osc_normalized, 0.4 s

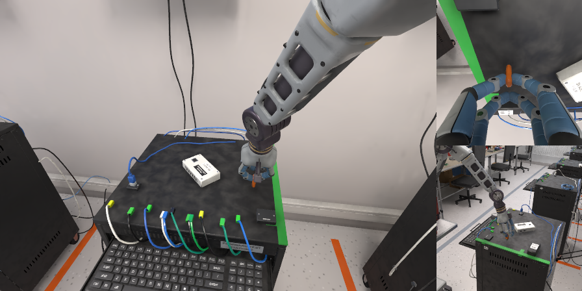R 793 162 1010, 38 1 -92, 0 100 1, 3, tips 18 -10 145, 18 9 145, -18 5 146, -18 -5 146. Camera 281 203 1441, 83 12 -55, 14 -99 0

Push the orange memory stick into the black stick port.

[-0.217, -0.074, 0.177, 0.000, 0.000, 0.000, 1.00, 0.000, 0.000, 0.000, 0.000, 0.000, 0.000, 0.000, 0.000, 0.000, 0.000, 0.000, 0.000]
